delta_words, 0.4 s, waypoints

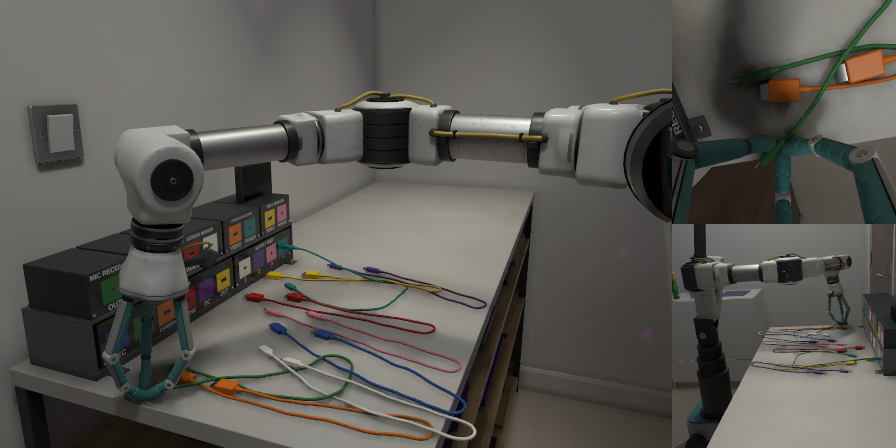R -248 380 620, -17 98 4, 36 10 -93, 4, tips 0 -16 198, 4 2 198, -5 2 199. Base. Camera 393, 0 25 97, 100 1 0

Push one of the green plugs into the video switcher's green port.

R right 1 up 1 near 13 tipaway 10 cw 14 tipleft 2 close 1t500506498i491495497m511495496
